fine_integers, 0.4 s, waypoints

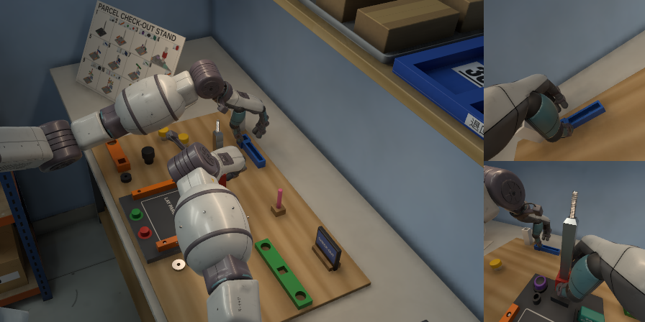R 697 246 121, 4 47 -88, 99 7 8, 28, tips 21 32 153, 29 81 154, 6 79 155. L 878 423 73, 5 -1 -100, -100 -1 -5, 39, tips 21 -29 153, 30 -87 155, 6 -88 155. Base. Camera 268 -699 1057, 35 67 -65, 90 -44 3
69736,24645,12123,-18844,-20624,-5539,2800,2112,3193,15258,2923,8123,15429,601,7943,15516,87837,42271,7276,-22030,21900,-659,3851,2103,-2868,15318,3012,-8749,15451,596,-8768,15470,0,0,0

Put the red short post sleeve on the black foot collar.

69683,24628,9675,-18852,-20626,-5565,1342,2163,5503,14575,2945,6902,15069,656,6794,15081,87822,42283,7272,-22032,21900,-658,3858,2117,-2907,15316,3007,-8693,15447,598,-8712,15464,-9,-4,0
